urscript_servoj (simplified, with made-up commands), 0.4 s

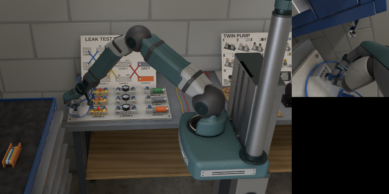R joints 38 54 86 -5 -43, 598 -432 869, -6 -48 -88, 100 -8 -3, 3, tips 13 35 124, 22 49 124, 8 58 126. Torso joints 661. Base. Camera 344 1038 1797, -5 -85 -52, -100 6 0
servoj([0.6590, 0.9490, 1.5009, -0.0814, -0.7570])
rq_move(246)
set_thumb([0.013, 0.035, 0.124])
set_index([0.022, 0.049, 0.124])
set_middle([0.008, 0.058, 0.126])
set_torso([0.661])
set_base([0.000, 0.000, 0.0000])

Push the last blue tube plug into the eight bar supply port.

rq_move(203)
set_thumb([0.015, 0.028, 0.124])
set_index([0.023, 0.063, 0.124])
set_middle([0.009, 0.065, 0.125])
set_base([0.000, 0.000, 0.0001])
